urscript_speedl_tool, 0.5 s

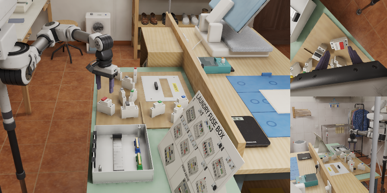R -156 738 1340, 0 100 1, -88 0 47, 57. Base. Camera 881, 2 50 87, 100 -4 0

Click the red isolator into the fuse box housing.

speedl(in_tool([-0.011, 0.005, 0.038, 0.00, 0.00, 0.02]), a=5)
rq_move(123)
set_base([0.000, 0.000, 0.000])
